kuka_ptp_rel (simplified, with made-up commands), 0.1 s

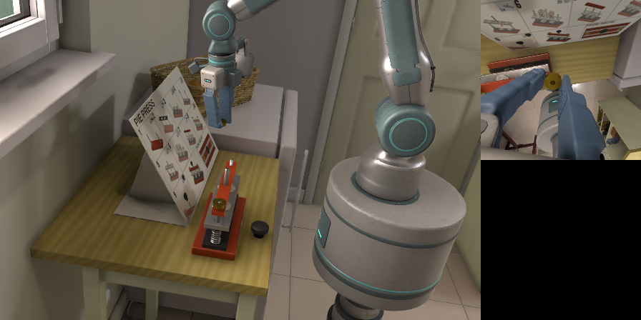R joints 0 15 114 -6 58 -152, 462 -23 231, -12 -8 -99, -42 -90 12, 28. Torso joints 170. Base. Camera 348 1070 710, 5 -88 -47, -99 -11 11

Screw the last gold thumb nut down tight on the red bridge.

PTP_REL {A1 -1.10, A2 0.11, A3 1.87, A4 -0.03, A5 -1.77, A6 -2.59}
GRIP(18.8)
